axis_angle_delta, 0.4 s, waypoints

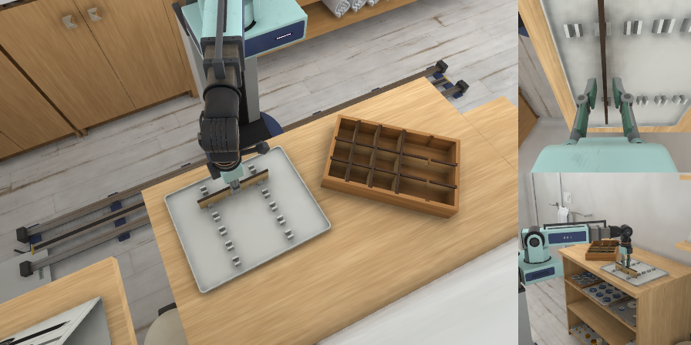R 547 -213 62, 0 0 -100, 100 3 0, 26. Base. Camera 932 -279 831, -44 16 -88, 41 91 -4

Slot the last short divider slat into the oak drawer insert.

position: 0.0 0.0 -1.6; rotation: -0.38 -0.93 0.04 0.1
base: 0.0 0.0 0.0
